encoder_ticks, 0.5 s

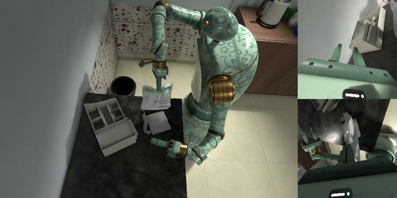R joints 125 -2 -92 92 -86 70 -119, 401 182 979, -10 46 -88, 18 -87 -47, 2. L joints -1 12 60 129 116 -77 -103, 418 451 930, 97 -26 -1, -6 -20 -98, 36. Torso joints 191. Camera 479 744 1795, -3 -52 -86, -100 -4 6
3466,2028,1005,3099,1073,2843,697,2,2042,2185,2735,3514,3364,1167,874,36,191

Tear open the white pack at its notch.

3538,2096,1044,3102,1122,2951,618,1,2043,2189,2738,3512,3364,1169,877,36,191
